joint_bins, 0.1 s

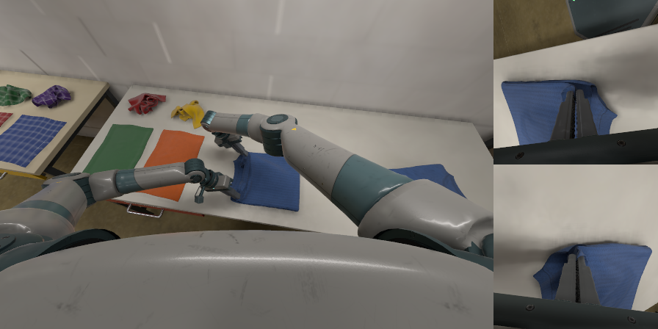R joints 61 -16 -104 36 65 -94 -111, 588 12 860, -8 -52 -85, -13 -84 53, 3. L joints 36 41 -83 114 56 -52 59, 363 48 859, -8 -53 -85, 14 84 -53, 5. Torso joints 921. Base. Head 0 62. Camera 120 3 1627, 47 0 -88, 0 -100 0

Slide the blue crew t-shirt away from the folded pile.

128 128 128 128 128 128 128 0 128 128 128 128 128 128 128 12 128 128 128 128 128 128
